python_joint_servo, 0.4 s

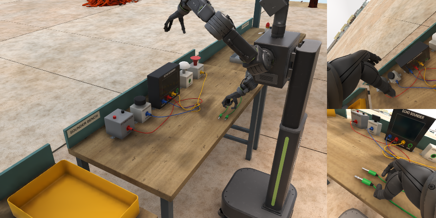R joints 38 29 -104 131 -11 -79 110, 257 45 45, -5 41 -91, 99 13 0, 14, tips 14 20 90, 14 58 92, 6 36 62, -8 34 55, -18 32 50. L joints -29 138 56 93 108 -72 43, 528 213 535, 0 0 -100, -100 0 0, 81, tips 13 10 103, 18 -89 104, 3 -90 105, -11 -90 102, -24 -88 86. Torso joints 796. Base. Camera -290 1558 973, 49 -71 -50, -84 -55 -3
right.servo_j([0.663, 0.512, -1.818, 2.288, -0.193, -1.376, 1.918])
right.gripper.move(0.014)
right.move_thumb(0.014, 0.020, 0.090)
right.move_index(0.014, 0.058, 0.092)
right.move_middle(0.006, 0.036, 0.062)
right.move_ring(-0.008, 0.034, 0.055)
right.move_little(-0.018, 0.032, 0.050)
left.servo_j([-0.502, 2.414, 0.975, 1.628, 1.878, -1.264, 0.758])
left.gripper.move(0.081)
left.move_thumb(0.013, 0.010, 0.103)
left.move_index(0.018, -0.089, 0.104)
left.move_middle(0.003, -0.090, 0.105)
left.move_ring(-0.011, -0.090, 0.102)
left.move_little(-0.024, -0.088, 0.086)
torso.move(0.796)
base.move(0.000, 0.000, 0.000)

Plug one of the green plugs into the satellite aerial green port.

right.servo_j([0.658, 0.500, -1.822, 2.283, -0.196, -1.384, 1.921])
right.move_little(-0.017, 0.032, 0.050)
left.servo_j([-0.502, 2.414, 0.975, 1.626, 1.879, -1.264, 0.756])
